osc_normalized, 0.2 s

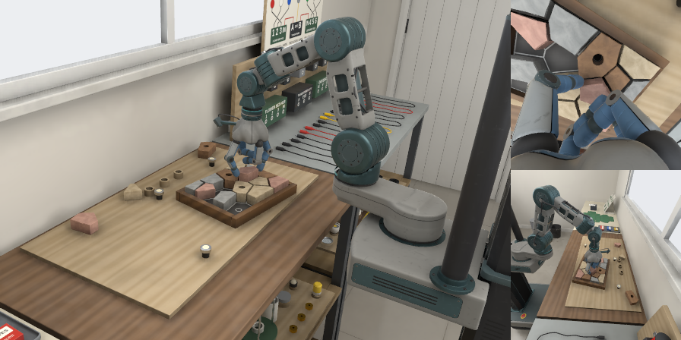R 558 -75 88, 0 0 -100, -45 -89 0, 62, tips 0 -40 157, -23 0 97, 0 41 158, 15 0 130. Base. Camera -81 1128 719, 41 -81 -42, -88 -48 6

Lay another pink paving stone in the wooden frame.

[-0.003, -0.001, -0.030, 0.000, 0.000, 0.000, 0.42, 0.000, 0.000, 0.000, 0.000, 0.000, 0.000, 0.000, 0.000, 0.000, 0.000, 0.000, 0.000, 0.000, 0.000, 0.000]
